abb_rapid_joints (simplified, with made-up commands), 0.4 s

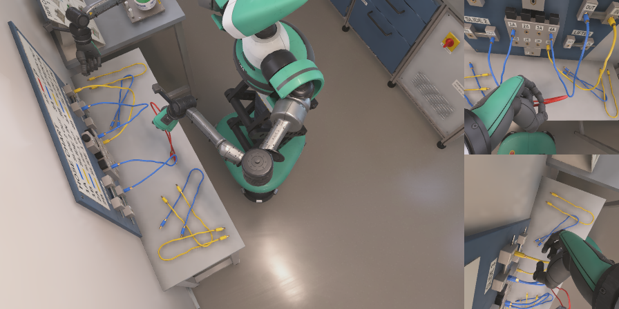R joints 100 51 -83 70 -81 82 -52, 638 -266 1075, 36 76 -55, -7 -56 -82, 10, tips 17 29 106, 18 65 108, 6 44 74, -10 40 66, -21 39 59. L joints 98 40 -95 118 -114 60 -60, 452 -40 991, -13 -65 -75, -89 -26 38, 0, tips 17 -38 107, 19 -53 108, 6 -45 63, -10 -43 56, -22 -42 51. Torso joints 268. Base. Camera 498 672 2209, -15 -33 -93, -88 48 -2
T_ROB_R: MoveAbsJ [99.9,50.6,-82.7,69.8,-81.3,81.9,-52.0], v10, fine, tool0;
T_ROB_R: g_MoveTo 10.3;
T_ROB_R: Set_thumb [17.2,29.0,106.1];
T_ROB_R: Set_index [17.6,65.0,107.5];
T_ROB_R: Set_middle [6.1,43.7,73.8];
T_ROB_R: Set_ring [-10.0,40.0,65.9];
T_ROB_R: Set_little [-21.5,39.2,59.4];
T_ROB_L: MoveAbsJ [98.0,39.6,-95.4,117.9,-113.7,59.8,-59.9], v10, fine, tool0;
T_ROB_L: g_MoveTo 0.0;
T_ROB_L: Set_thumb [17.2,-37.8,106.5];
T_ROB_L: Set_index [19.2,-52.6,108.3];
T_ROB_L: Set_middle [6.4,-44.8,62.9];
T_ROB_L: Set_ring [-10.1,-42.7,55.9];
T_ROB_L: Set_little [-21.9,-41.9,50.9];
Set_torso [267.5];
Set_base [0.0,0.0,0.0];

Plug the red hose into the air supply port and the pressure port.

T_ROB_R: MoveAbsJ [100.1,59.0,-81.0,82.9,-70.7,89.8,-35.6], v200, fine, tool0;
T_ROB_R: g_MoveTo 14.0;
T_ROB_R: Set_thumb [17.3,26.1,106.1];
T_ROB_R: Set_index [17.5,67.3,107.3];
T_ROB_R: Set_middle [6.1,43.9,73.3];
T_ROB_R: Set_ring [-10.1,40.2,66.0];
T_ROB_R: Set_little [-21.0,39.3,58.9];
T_ROB_L: MoveAbsJ [104.2,47.5,-84.4,125.8,-101.9,67.3,-38.8], v300, fine, tool0;
T_ROB_L: Set_thumb [21.4,-60.6,90.3];
T_ROB_L: Set_index [23.9,-31.6,91.2];
T_ROB_L: Set_middle [6.4,-44.5,63.0];
T_ROB_L: Set_ring [-10.0,-42.7,55.7];
T_ROB_L: Set_little [-21.5,-41.7,51.4];
Set_base [-0.2,0.1,0.0];
